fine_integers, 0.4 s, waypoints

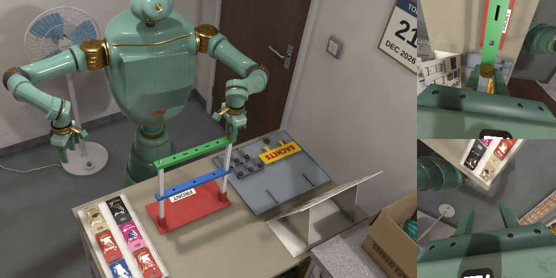R 398 -411 352, 1 0 -100, 87 -49 0, 55. L 520 175 403, 0 0 -100, -99 -10 0, 27. Base. Camera 1577 -382 1543, -65 29 -70, 34 94 7
39841,-41070,35184,27145,15787,103,5499,52029,17522,40292,-23278,21056,-47,2740,0,0,0

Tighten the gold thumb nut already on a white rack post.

39867,-41075,35172,27145,15786,98,5499,51958,17510,40246,-23294,21031,-55,4139,-2,-6,4
